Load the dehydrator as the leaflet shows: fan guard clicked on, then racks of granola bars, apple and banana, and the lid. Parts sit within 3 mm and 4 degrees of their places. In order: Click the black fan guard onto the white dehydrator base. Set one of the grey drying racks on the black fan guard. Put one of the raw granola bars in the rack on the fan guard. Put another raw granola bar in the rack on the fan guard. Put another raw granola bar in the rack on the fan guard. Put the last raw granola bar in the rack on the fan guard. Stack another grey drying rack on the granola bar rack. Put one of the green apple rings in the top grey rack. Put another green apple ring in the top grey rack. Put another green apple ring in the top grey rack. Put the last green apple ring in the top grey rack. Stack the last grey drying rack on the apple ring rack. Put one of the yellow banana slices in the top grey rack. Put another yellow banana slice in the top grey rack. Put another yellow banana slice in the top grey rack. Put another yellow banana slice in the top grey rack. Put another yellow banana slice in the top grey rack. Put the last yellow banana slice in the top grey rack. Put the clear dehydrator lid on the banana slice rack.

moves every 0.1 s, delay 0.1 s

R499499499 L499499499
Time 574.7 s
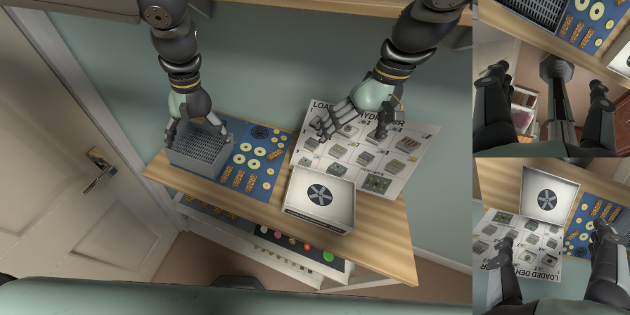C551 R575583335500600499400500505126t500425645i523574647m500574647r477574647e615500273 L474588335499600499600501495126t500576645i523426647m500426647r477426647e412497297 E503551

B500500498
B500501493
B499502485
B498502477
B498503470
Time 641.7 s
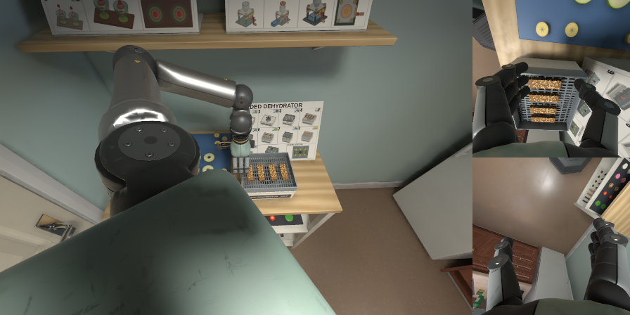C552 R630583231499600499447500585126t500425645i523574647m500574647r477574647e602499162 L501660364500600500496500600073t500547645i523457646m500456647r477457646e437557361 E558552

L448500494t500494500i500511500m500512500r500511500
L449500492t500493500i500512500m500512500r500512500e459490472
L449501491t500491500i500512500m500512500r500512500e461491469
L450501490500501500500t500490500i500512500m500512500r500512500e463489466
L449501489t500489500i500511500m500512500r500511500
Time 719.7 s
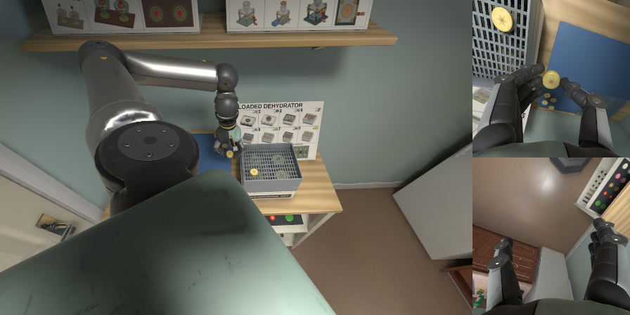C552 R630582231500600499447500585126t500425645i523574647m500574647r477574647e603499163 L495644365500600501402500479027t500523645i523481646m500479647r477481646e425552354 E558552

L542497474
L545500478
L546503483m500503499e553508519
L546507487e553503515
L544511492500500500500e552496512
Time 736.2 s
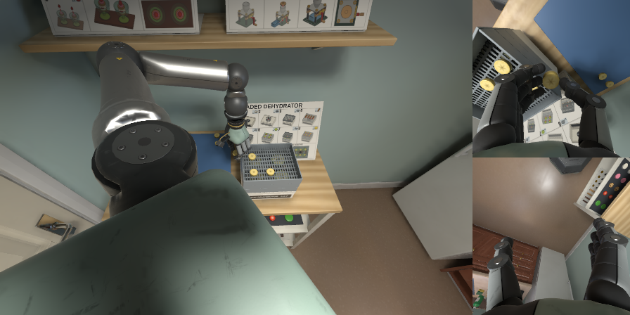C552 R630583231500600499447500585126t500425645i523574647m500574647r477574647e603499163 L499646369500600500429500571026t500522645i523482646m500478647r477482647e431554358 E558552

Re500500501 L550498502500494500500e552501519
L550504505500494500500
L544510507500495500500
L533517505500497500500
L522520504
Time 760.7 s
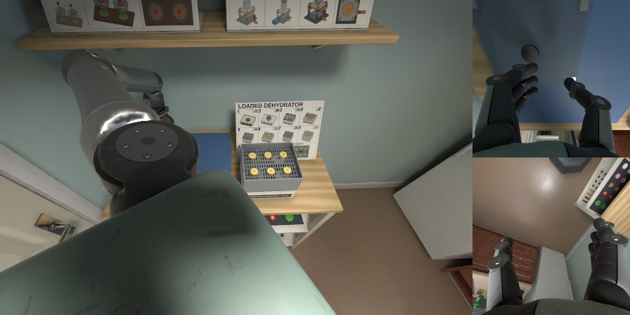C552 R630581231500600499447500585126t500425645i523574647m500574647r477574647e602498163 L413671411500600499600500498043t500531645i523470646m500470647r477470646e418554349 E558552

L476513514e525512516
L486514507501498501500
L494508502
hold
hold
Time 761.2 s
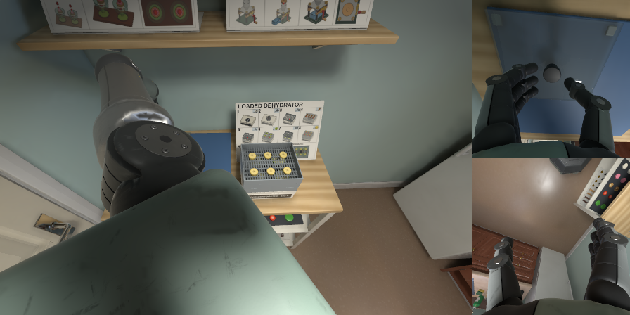C552 R630581231500600499447500585126t500425645i523574647m500574647r477574647e602498162 L403677417500600499600500503043t500531645i523470646m500470647r477470646e428559356 E558552

L500499498500500500500
L500499499
hold
L501501499
L500511499
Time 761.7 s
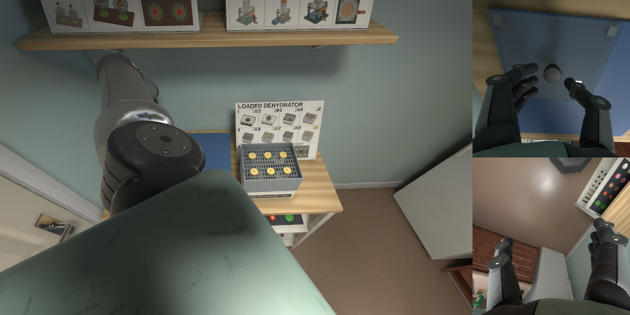C552 R630581231500600499447500585126t500425645i523574647m500574647r477574647e602498162 L403677418500600499600500503043t500531645i523470646m500470647r477470646e429560356 E558552

L500520499
L500521499
L500516498
L500508498
hold
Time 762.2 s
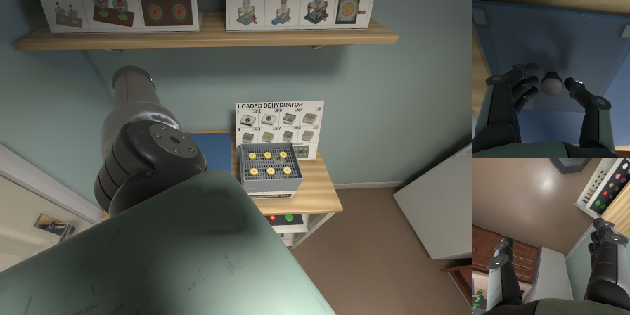C552 R630581231500600499447500585126t500425645i523574647m500574647r477574647e602498162 L403686417499600499600501503043t500531645i523470646m500470647r477470646e434567358 E558552

L500498498
Lt500497499i500501500m500502500r500501500
Lt500494499i500505500m500505500r500504500
Lt500491499i500508500m500508500r500508500
Lt500489500i500511500m500510500r500510500
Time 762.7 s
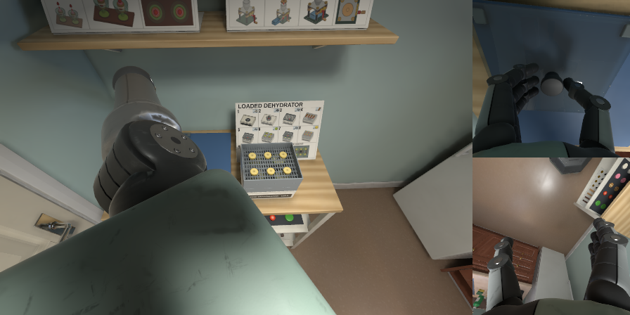C552 R630581231500600499447500585126t500425645i523574647m500574647r477574647e602498163 L404686418500600499600500503037t500528645i523473646m500473647r477472646e434567358 E558552

Lt500495500i500511500m500511500r500511500
Lt500500499i500501500m500501500r500501500
Lt500497499m500500499
Lt500492497i500499499m500502498r500498499
Lt500490497i500502499m500504498r500502499
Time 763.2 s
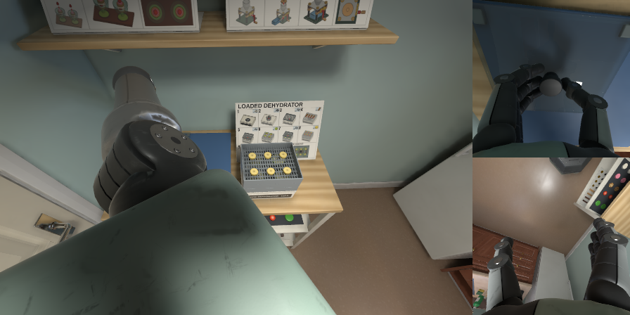C552 R630581231500600499447500585126t500425645i523574647m500574647r477574647e602498162 L404686418500600499600500503028t500524645i523480646m500478647r477479646e434567358 E558552

Lr500502499
Lt500492498i500503499m500508498r500503500
Li500503499m500509498r500503500
hold
Li500502500m500510498
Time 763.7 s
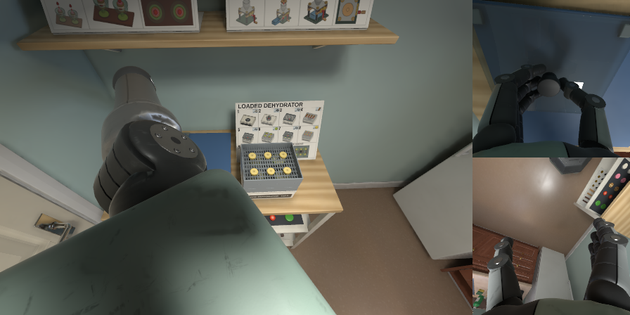C552 R630581231500600499447500585126t500425645i523574647m500574647r477574647e602498162 L404686418499600499600501503025t500520644i523483645m500477646r477483645e434567358 E558552

Lt500493498r500501500
L500498498m500511498r500501500
hold
L500497498
hold
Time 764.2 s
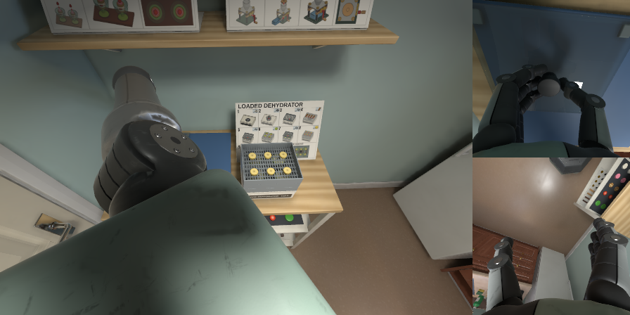C552 R630581231500600499447500585126t500425645i523574647m500574647r477574647e602498162 L404686417499600499600501503025t500520644i523485645m500478647r477484645e434567358 E558552

hold
hold
hold
hold
hold
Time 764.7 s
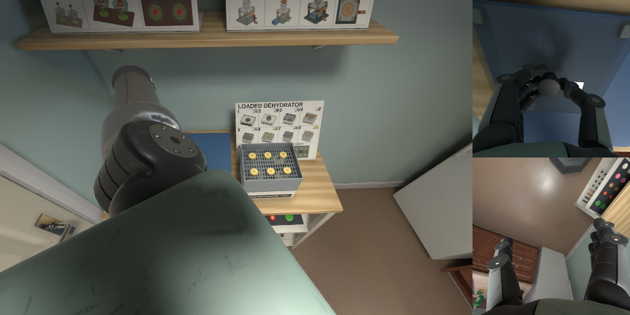C552 R630581231500600499447500585126t500425645i523574647m500574647r477574647e602498162 L404686417499600499600501503025t500520644i523485645m500478647r477484645e433567358 E558552

Le497503497
L500499498
hold
hold
Le499504498
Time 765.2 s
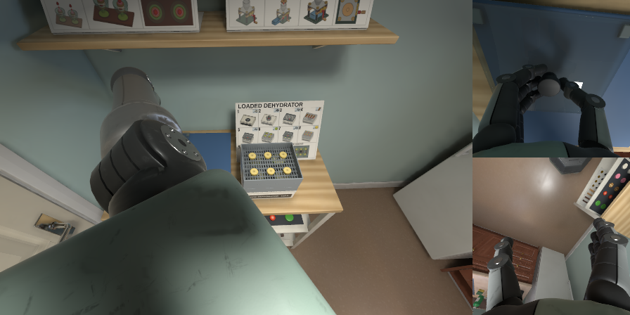C552 R630581231500600499447500585126t500425645i523574647m500574647r477574647e602498162 L404686417499600499600501503025t500520644i523485645m500478647r477484645e433568357 E558552

L499498498
hold
Le499505497
hold
Lt500492498i500501500m500512497r500501500e500507499
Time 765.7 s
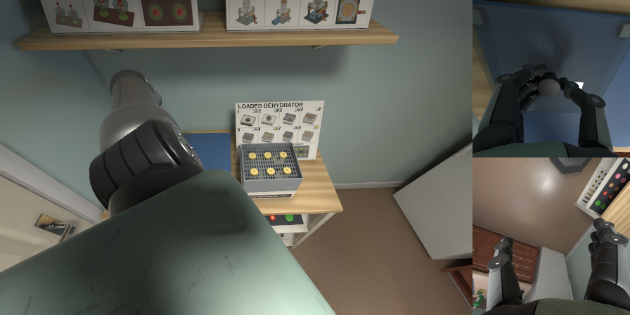C552 R630581231500600499447500585126t500425645i523574647m500574647r477574647e602498162 L404686418499600499600501503025t500520644i523485645m500478647r477484645e432569357 E558552

L502495494
L508489486
L516481478
L524477469
L529476463e501445499
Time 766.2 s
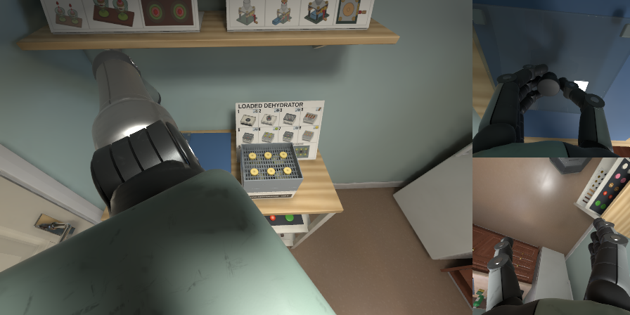C552 R630581231500600499447500585126t500425645i523574647m500574647r477574647e602498162 L409681411499600499600501503024t500519644i523486645m500477648r477485645e428558356 E558552

L531475462e505450498
L532474463500500499500i500501500m500513496r500501500e503456494
L534472465
L533471466
L534470468
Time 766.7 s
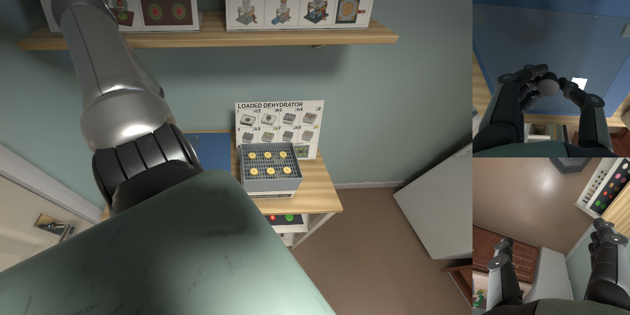C552 R630581231500600499447500585126t500425645i523574647m500574647r477574647e602498163 L426667392499600501600501503024t500519644i523486645m500477648r477486645e429530353 E558552

L535470470
L535469471499499500500
L537470473
L540471475
L540473477
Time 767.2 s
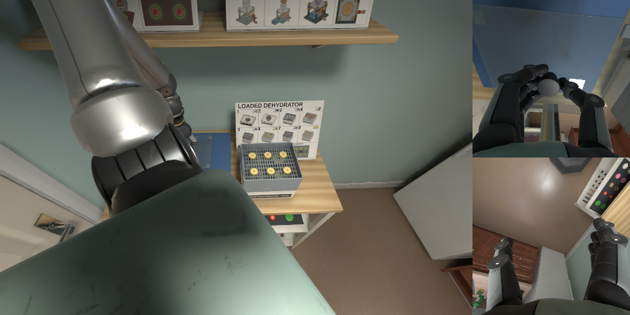C552 R630581231500600499447500585126t500425645i523574647m500574647r477574647e602498163 L447651377499600501600501504024t500519644i523487645m500477648r477486645e432511347 E558552

L542475477
L545478478
L548483480
L550489482
L552493484499499499500
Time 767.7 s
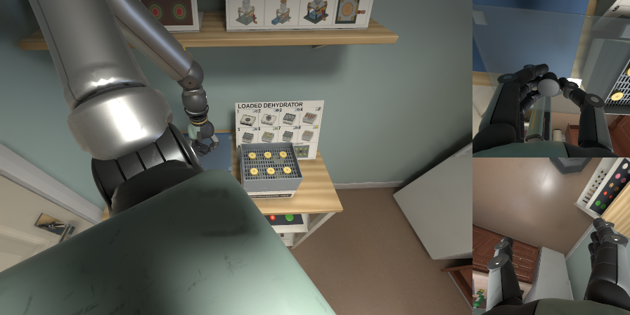C552 R630581231500600499447500585126t500425645i523574647m500574647r477574647e602498163 L471640366499600500600501503024t500519644i523487645m500477648r477486645e435504344 E558552

L552495487
L552496490
L553497492
L554497495m500514495
L555497497e545509519
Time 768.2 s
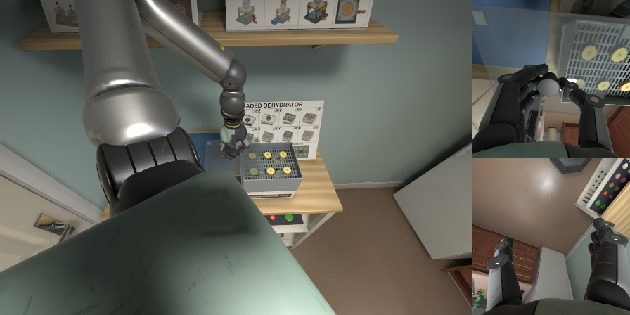C552 R630581231500600499447500585126t500425645i523574647m500574647r477574647e602498163 L500639361499600500600501504024t500519644i523487645m500477648r477486645e444514355 E558552

L555497500
L552498501500500499500
L547499501
L538500501
L528502501
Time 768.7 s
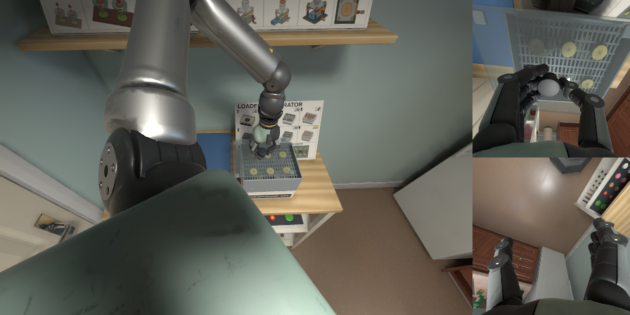C552 R630582231500600499447500585126t500425645i523574647m500574647r477574647e601498163 L527639362499600500600501504024t500519644i523487645m500478647r477486645e470516361 E558552

L517503502
L507501501
hold
hold
hold
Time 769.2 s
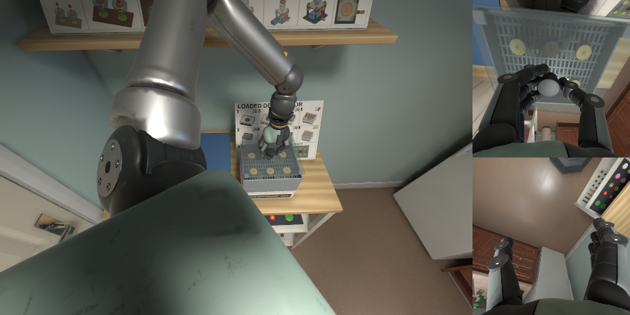C552 R630582231500600499447500585126t500425645i523574647m500574647r477574647e601498162 L534641363499600500600501504024t500519644i523487645m500478647r477486645e479516361 E558552

hold
hold
L499499499
L498499499
hold
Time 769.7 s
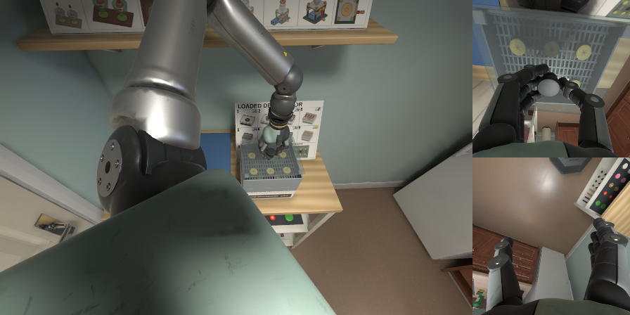C552 R630582231500600499447500585126t500425645i523574647m500574647r477574647e601498162 L534641363500600500600500504024t500519644i523487645m500478647r477486645e479516361 E558552

hold
hold
L502501500500500501500
L504504500
L503505499
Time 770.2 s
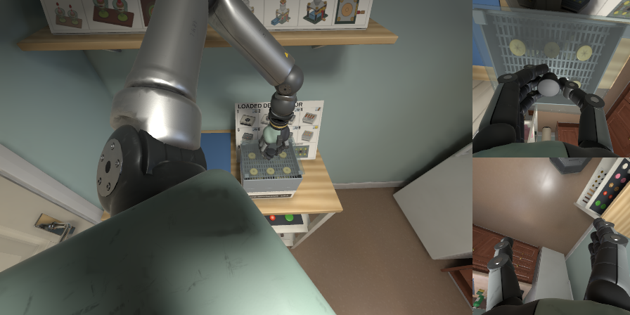C552 R630581231500600499447500585126t500425645i523574647m500574647r477574647e602498162 L535642363499600500600501504024t500519644i523487645m500478647r477486645e480516361 E558552

L500505499
L498503498
L498500497
L499499497
L500499497
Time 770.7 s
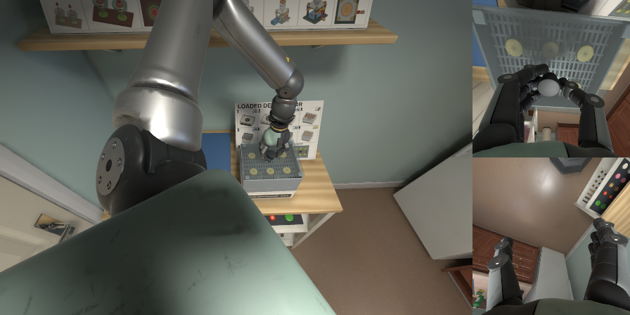C552 R630582231500600499447500585126t500425645i523574647m500574647r477574647e601498162 L535644363499600500600501504024t500519644i523487645m500478647r477486645e482518361 E558552

L499500498
L497500500
L496500501500500501500
L497500500
L499501499500500502500
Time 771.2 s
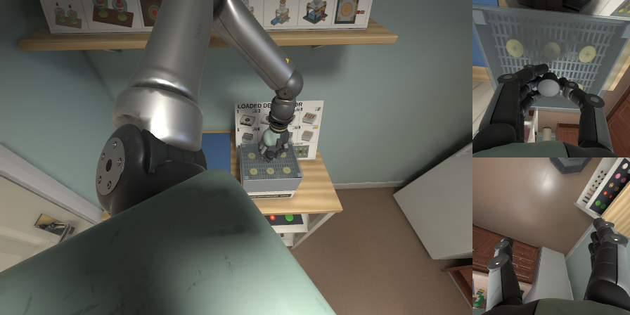C552 R630582231500600499447500585126t500425645i523574647m500574647r477574647e601498162 L534645363498600500600502504024t500519644i523487645m500478647r477486645e482518361 E558552

L501501498499500503500
L502500499
hold
hold
hold
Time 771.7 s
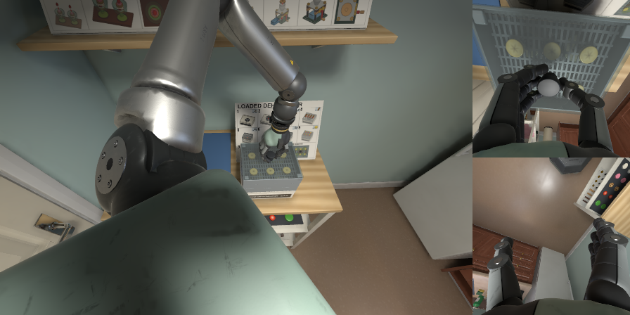C552 R630582231500600499447500585126t500425645i523574647m500574647r477574647e601498162 L534646363495600499600505504024t500519644i523487645m500478647r477486645e485518361 E558552

L499499499t500495499m500510497
Lt500498500m500504499
Lt500501500m500499500
Li500499500r500499500
Li500498500r500498500
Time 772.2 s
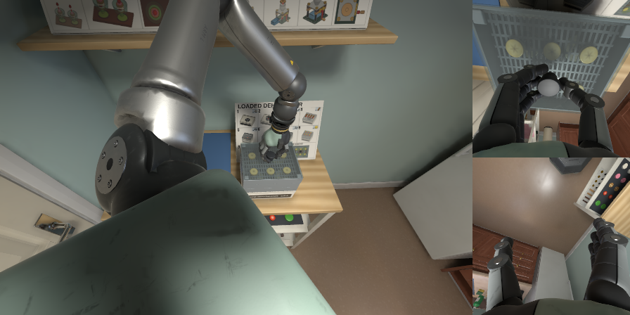C552 R630582231500600499447500585126t500425645i523574647m500574647r477574647e601498162 L535646363495600499600505504027t500521645i523487645m500476648r477486645e485519361 E558552

Lt500501499m500500499
Lt500503499i500496500m500497499r500496500
Lt500507500i500491501m500494500r500491501
Lt500511500i500487501m500490499r500487501
Lt500508500i500489501m500493499
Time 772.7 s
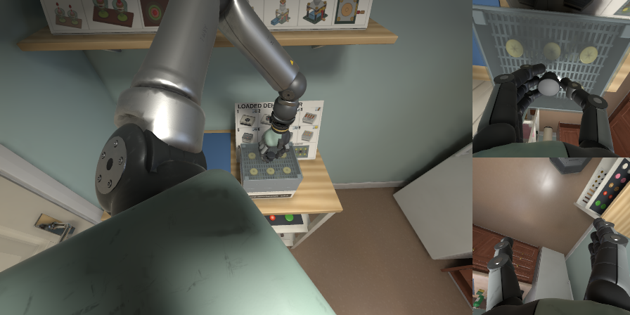C552 R630582231500600499447500585126t500425645i523574647m500574647r477574647e601498162 L535646363495600499600505504033t500524644i523482645m500473647r477481645e485519361 E558552

Lm500498500
Lt500502500m500502500r500497500
L499498499i500498500
L499488499m500502500
L499475499
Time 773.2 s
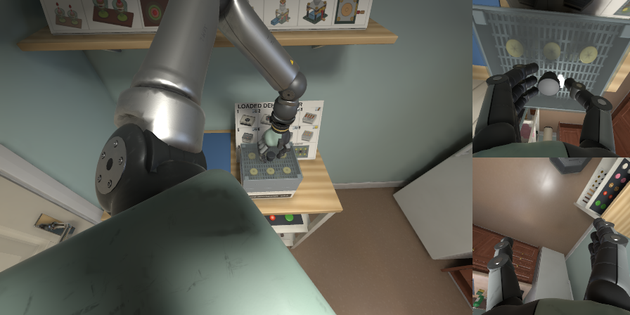C552 R630582231500600499447500585126t500425645i523574647m500574647r477574647e601498162 L535645363495600499600505504045t500531645i523471646m500469647r477471646e485518361 E558552

L498463498
L499458496t500502500i500497500m500498500r500497500
L506473481501500500500t500506500i500494500m500495500r500494500
L513492466501500499500t500509500i500491500m500491500r500491500e510500499
L516502458t500511500i500489500m500489500r500489500e515511504
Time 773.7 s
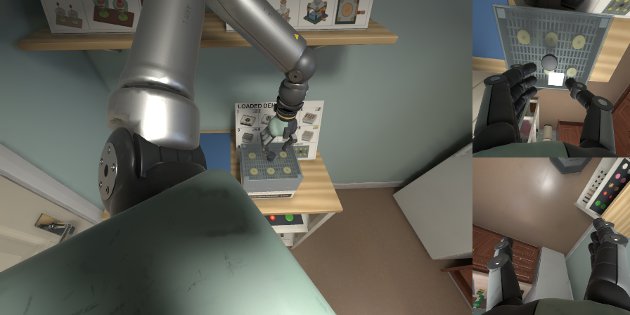C552 R630581231500600499447500585126t500425645i523574647m500574647r477574647e602498163 L537629358496600500600504504050t500534645i523467646m500467647r477467646e480509357 E558552

L516505457500500499500t500509500
L515505460500500498500
L513503464e522504498
L509502470500500499500e517510501
L506502478500500499500e514508501
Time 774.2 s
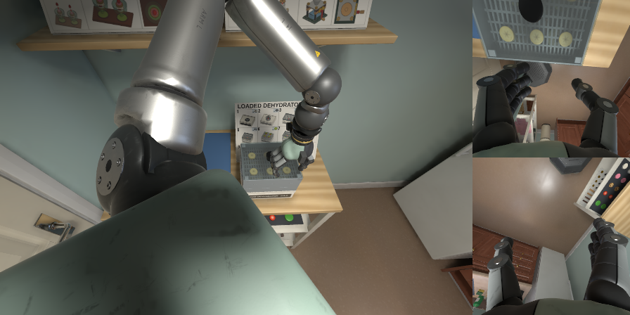C552 R630582231499600499447500585126t500425645i523574647m500574647r477574647e601498163 L545631337498600501600502504069t500544645i523458646m500457647r477458646e490512357 E558552

L503501488
hold
hold
L499499500
hold
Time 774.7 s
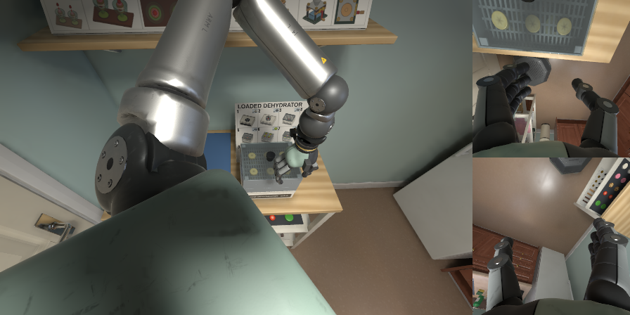C552 R630582231500600499447500585126t500425645i523574647m500574647r477574647e601498163 L547632332499600501600501504069t500544645i523457646m500457647r477458646e494514357 E558552

hold
hold
hold
hold
hold
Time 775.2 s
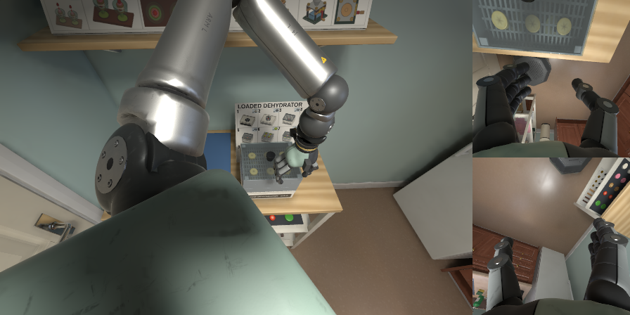C552 R630582231500600499447500585126t500425645i523574647m500574647r477574647e601498163 L547632332499600501600501504069t500544645i523457646m500457647r477458646e494514357 E558552

hold
hold
hold
hold
hold
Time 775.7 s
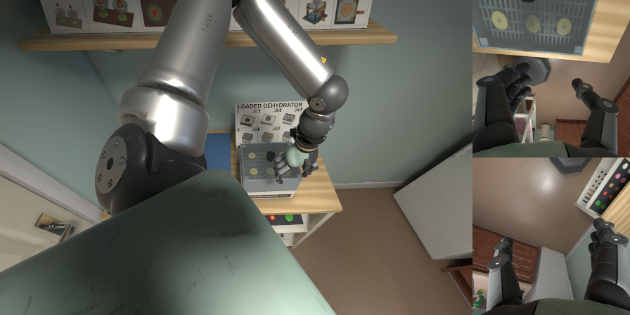C552 R630582231500600499447500585126t500425645i523574647m500574647r477574647e601498163 L547632332499600501600501504069t500544645i523457646m500457647r477458646e494514357 E558552

hold
hold
hold
hold
hold
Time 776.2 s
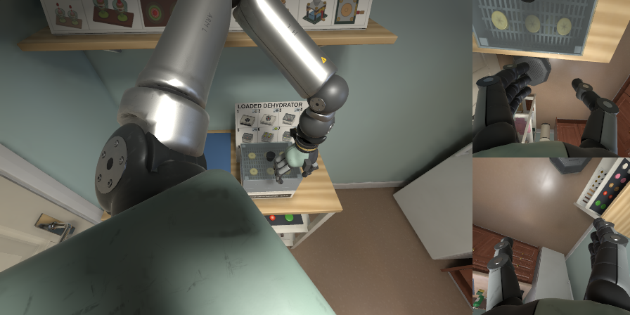C552 R630582231500600499447500585126t500425645i523574647m500574647r477574647e601498163 L547632332499600501600501504069t500544645i523457646m500457647r477458646e494514357 E558552

done
